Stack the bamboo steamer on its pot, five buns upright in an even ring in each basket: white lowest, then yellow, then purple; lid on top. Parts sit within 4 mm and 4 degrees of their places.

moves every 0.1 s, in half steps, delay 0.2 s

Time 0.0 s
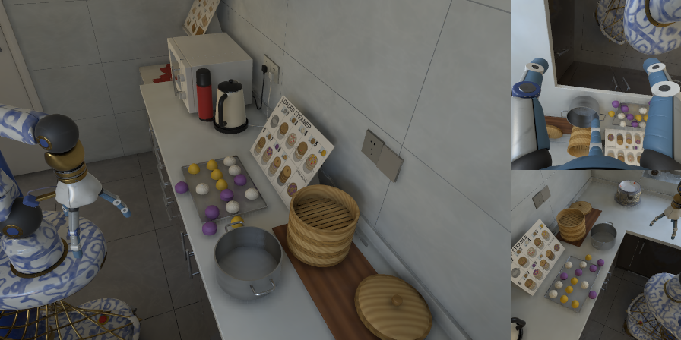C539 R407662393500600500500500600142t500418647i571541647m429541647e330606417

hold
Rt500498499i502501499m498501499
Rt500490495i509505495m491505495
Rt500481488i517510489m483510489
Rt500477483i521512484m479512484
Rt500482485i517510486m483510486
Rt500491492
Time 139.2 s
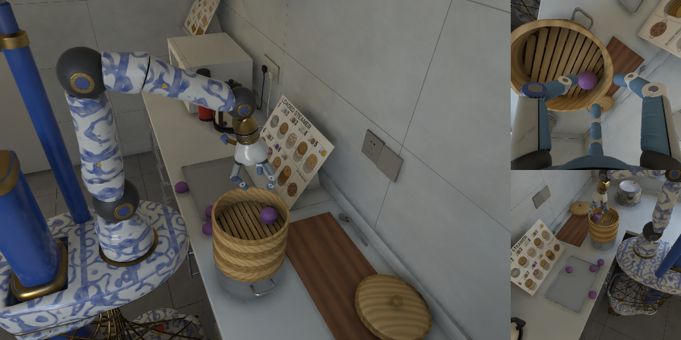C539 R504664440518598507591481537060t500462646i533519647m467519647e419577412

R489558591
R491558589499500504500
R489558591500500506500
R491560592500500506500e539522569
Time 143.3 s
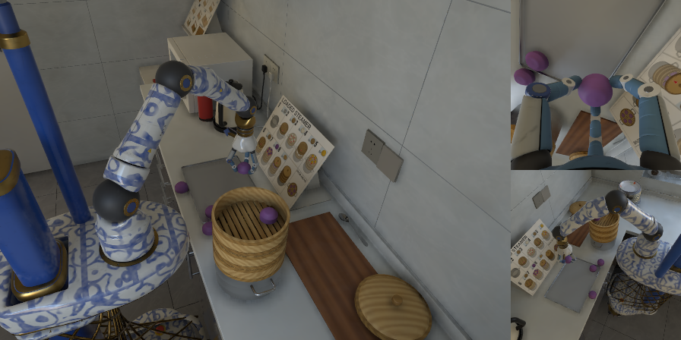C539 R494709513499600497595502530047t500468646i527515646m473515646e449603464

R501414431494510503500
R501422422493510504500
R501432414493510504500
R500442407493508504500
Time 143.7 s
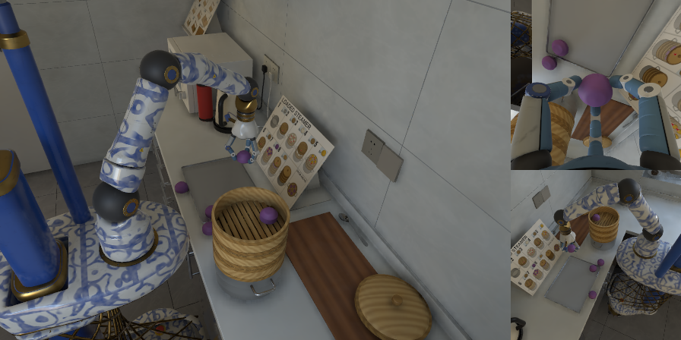C539 R494690502497600495597504524047t500468646i527515646m473515646e444592453

R500452401494508503500
R501460394494510503500
R499468393493510504500
R501474391492510503500
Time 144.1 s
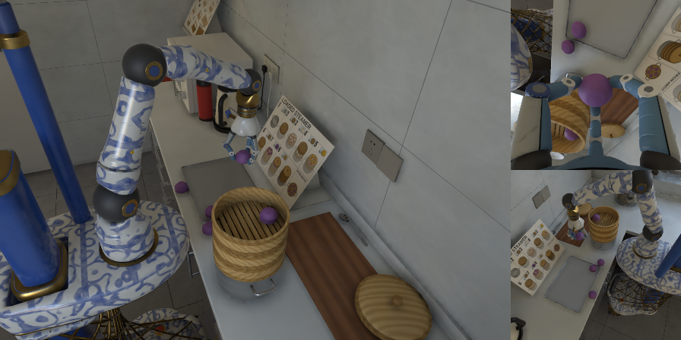C539 R494678485495600492598507518047t500468646i527515646m473515646e438585440

R501480391493510501500
R501482391493508501500
R501484391493508504500i496497498m506499498
R501486388493510504500
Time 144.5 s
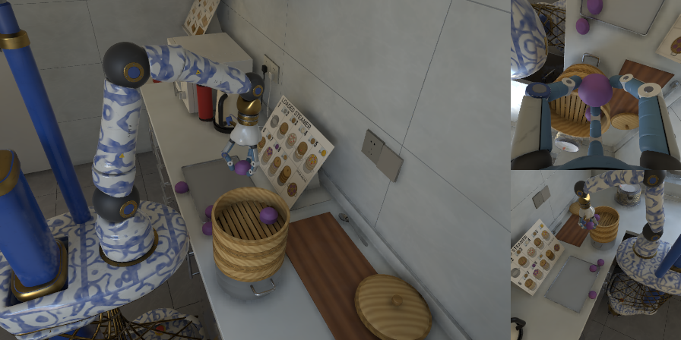C539 R494671459493599489599508510047t500468646i527515646m473515646e433580428

R502490387493510501500
R501494388493510501500
R499506393493508501500i494498499m504497499
R500518401493508501500
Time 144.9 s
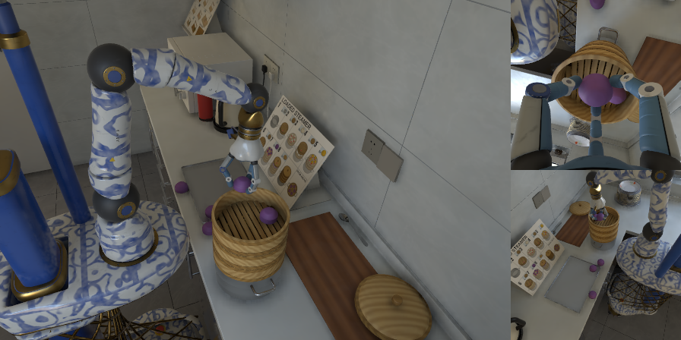C539 R495669439490599486599510504047t500468646i528515646m473516646e428579420

R501532425493508501500
R500538455
R500526480497502500500
hold
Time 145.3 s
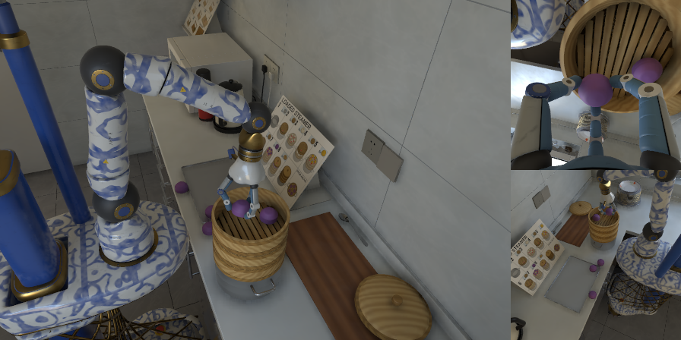C539 R495672416488598483599511496047t500468646i527515646m473515646e428578417

hold
hold
R497518497
R494536494
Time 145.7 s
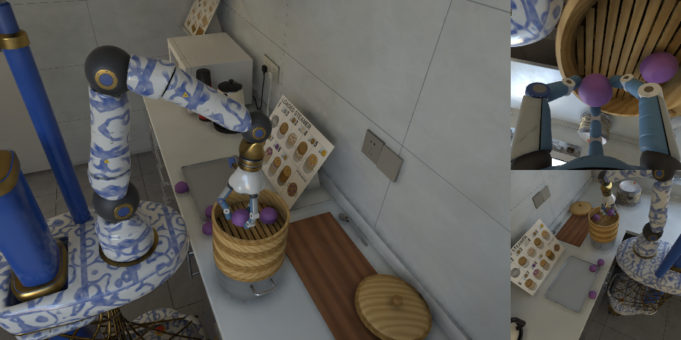C539 R495675414488598482599511495047t500468646i527516646m473515646e429579418

R494544492
R494542492499500499500
R496534493
R496524496500500500500i497498499m504498499
